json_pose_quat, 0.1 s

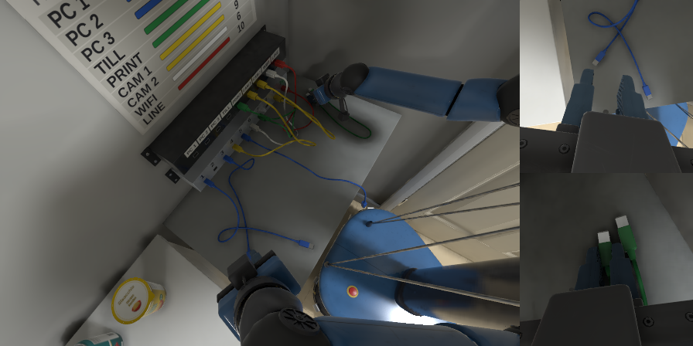R 558 -274 820, 58 -21 -78, -34 -94 0, 13. L 385 288 1042, 46 -15 -88, -30 -95 0, 28. Base. Camera 308 269 1464, 34 -29 -90, -81 -57 -13
{"right": {"position": [0.558, -0.274, 0.820], "rotation": [0.058, 0.930, -0.163, 0.324], "gripper": 0.013}, "left": {"position": [0.385, 0.288, 1.042], "rotation": [0.038, 0.957, -0.150, 0.247], "gripper": 0.028}, "base": [0.000, 0.000, 0.000]}

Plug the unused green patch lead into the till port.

{"right": {"position": [0.552, -0.274, 0.834], "gripper": 0.000}}
